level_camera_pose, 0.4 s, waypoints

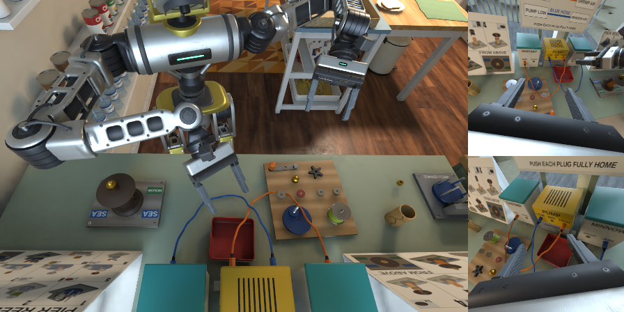R 0 514 212, 44 64 -63, -82 0 -57, 80. L 239 414 400, -25 57 -78, -95 0 31, 80. Base. Camera 742, 2 84 54, 100 -3 0
R500629303544564437418500443080 L560603350475557422405500531080 B500500500

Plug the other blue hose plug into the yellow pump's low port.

done
